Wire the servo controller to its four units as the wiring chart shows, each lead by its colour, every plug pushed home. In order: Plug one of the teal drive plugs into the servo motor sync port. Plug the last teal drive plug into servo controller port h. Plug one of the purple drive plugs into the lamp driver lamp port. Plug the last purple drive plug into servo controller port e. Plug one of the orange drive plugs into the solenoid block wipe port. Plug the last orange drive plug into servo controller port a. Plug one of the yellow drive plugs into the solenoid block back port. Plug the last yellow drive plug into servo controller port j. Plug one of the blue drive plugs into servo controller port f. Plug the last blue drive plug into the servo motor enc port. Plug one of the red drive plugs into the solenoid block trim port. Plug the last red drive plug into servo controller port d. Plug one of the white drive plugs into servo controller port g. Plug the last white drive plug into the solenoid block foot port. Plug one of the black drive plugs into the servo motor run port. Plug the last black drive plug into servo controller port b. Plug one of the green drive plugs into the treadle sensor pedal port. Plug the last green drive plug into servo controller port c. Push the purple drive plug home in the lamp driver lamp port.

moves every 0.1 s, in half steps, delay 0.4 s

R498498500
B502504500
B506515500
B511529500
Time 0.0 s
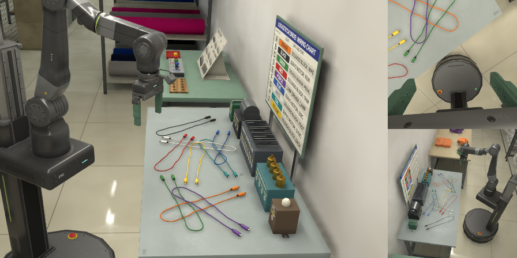C525 R472636562500600500453500412110e395547604

B515541500
B519549500
B520552500
R500500500 B519550500
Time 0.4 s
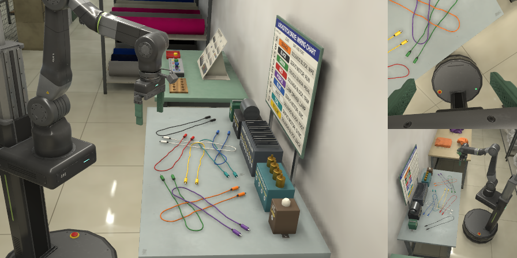C525 R476635565500600500453500412110e400547609

B516544500
B513533500
B508520500
hold
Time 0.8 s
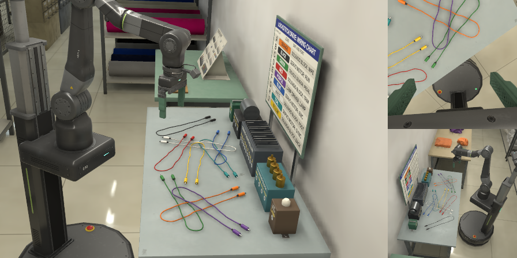C525 R493636580500600500453500412110e414547620

hold
hold
hold
hold
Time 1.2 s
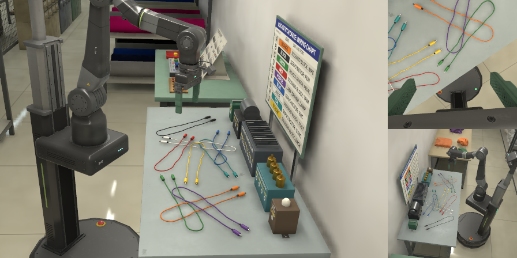C525 R503636589500600500453500412110e426547631

hold
hold
R507504509500502498472
R522512518498506498460
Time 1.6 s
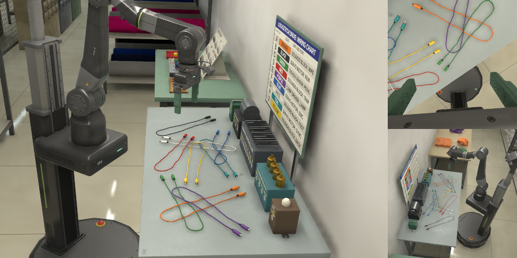C525 R502635588500600500453500412110e426547631

R543524534496516496460
R562534548495524491460
R577542559493536489460
R586546564489544487460
R592548567487550485460
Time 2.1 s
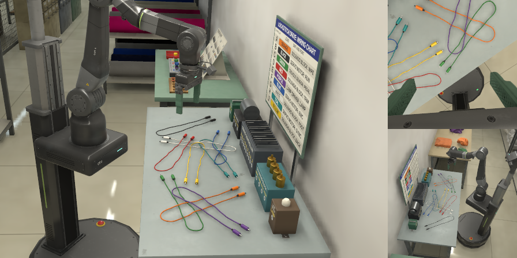C525 R505637590501600500452500413110e427547631

R594548567485552485460
R594548565485552489460
R594546563485548491479
R585540556487538491500
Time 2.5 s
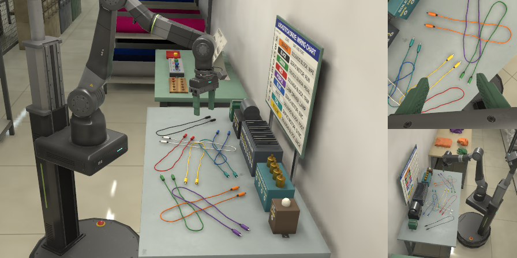C525 R521646602506600492431499428070e438550634

R572532545491528493500
R551522531494518495500
R531514517
R511504507500502498500
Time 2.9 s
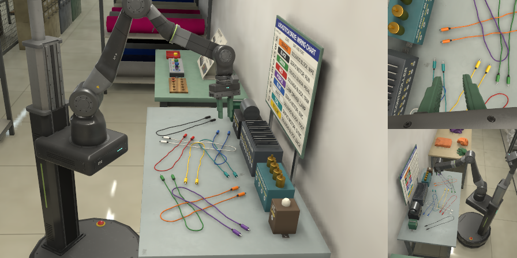C525 R542656616509597478409499459030e456558642

hold
R498498500
hold
hold
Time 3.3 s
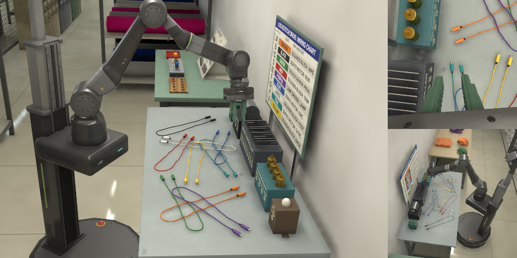C525 R555662624507596472404500473026e467566647

hold
R496498498
R494496497
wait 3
R498502500
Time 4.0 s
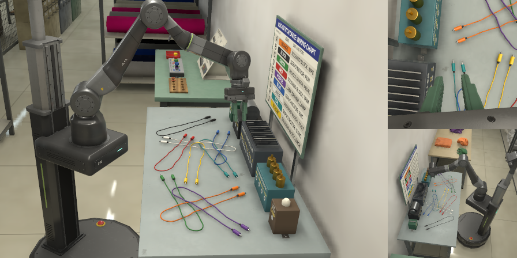C525 R555662624508596472404500474026e468566647

R498508500e502512500
R498518500e500524500
R496530498e500534500
R496538498e502540500
R498548500e504544500
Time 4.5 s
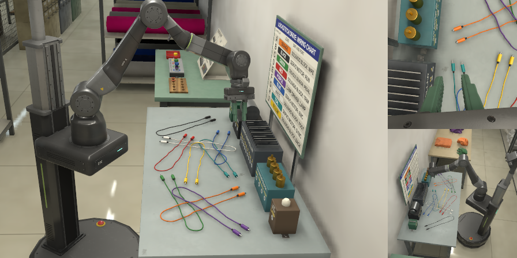C525 R555662624508596472404500474026e468566647

R498550500e506544503
R496542500e502542500
R496536498e500542500
R498538500e500542500
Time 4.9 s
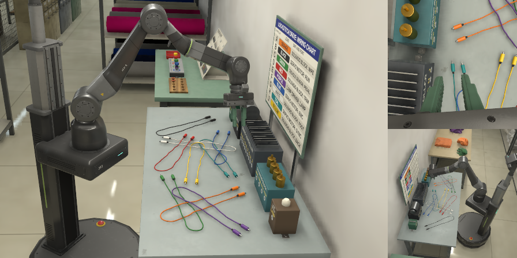C525 R555671624508596472404500474026e468575647

R498540500e502542500
R498540500e502542500
R498536498e500542500
R498538498e500542500
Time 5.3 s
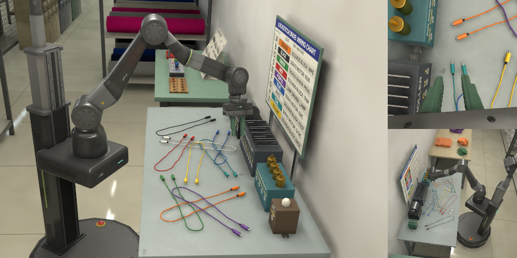C525 R555680624508596472404500474026e468582647

R496538500e500542500
R496542500e502542500
R498540500e502542500
R498538500e502542500
